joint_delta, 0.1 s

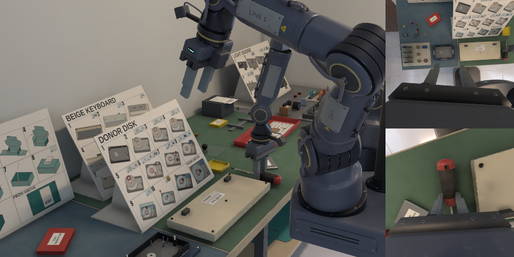R joints -10 53 -19 114 -21 15 -150, 404 -201 24, 0 0 -100, 19 98 0, 27. L joints -48 -28 -29 104 -36 84 6, 329 326 462, 38 -6 -92, -15 -99 0, 48. Torso joints 588. Base. Camera -235 1229 754, 50 -80 -34, -85 -53 -2

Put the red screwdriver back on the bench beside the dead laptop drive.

R503510500496498493501474 B500500500
